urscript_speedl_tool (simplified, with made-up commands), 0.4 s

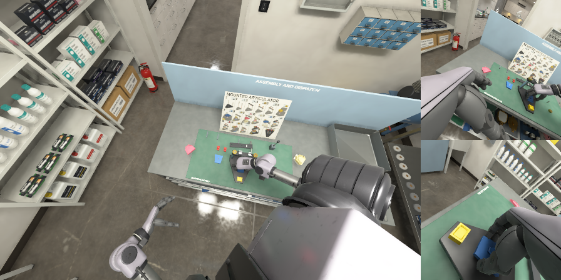R 191 913 198, -1 100 2, -99 -1 15, 42, tips 16 10 125, 22 66 125, 5 68 125, -12 43 56, -28 40 51. L -165 718 -37, 82 55 16, 32 -21 -92, 96, tips 15 12 123, 26 -105 124, 5 -106 125, -16 -106 122, -40 -102 103. Base. Head -48 66. Camera 962, 0 91 41, 100 0 0

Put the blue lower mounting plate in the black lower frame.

right: speedl(in_tool([0.001, -0.001, 0.017, 0.00, 0.00, 0.00]), a=5)
right: rq_move(185)
right: set_thumb([0.000, 0.000, 0.000])
right: set_index([0.000, 0.000, 0.000])
right: set_middle([0.000, 0.000, 0.000])
right: set_ring([0.000, 0.000, 0.000])
right: set_little([0.000, 0.000, 0.000])
left: speedl(in_tool([0.000, 0.000, 0.000, 0.00, 0.00, 0.00]), a=5)
left: rq_move(0)
left: set_thumb([0.000, 0.000, 0.000])
left: set_index([0.000, 0.000, 0.000])
left: set_middle([0.000, 0.000, 0.000])
left: set_ring([0.000, 0.000, 0.000])
left: set_little([0.000, 0.000, 0.000])
set_base([0.000, 0.000, 0.000])
set_head([0.00, 0.00])
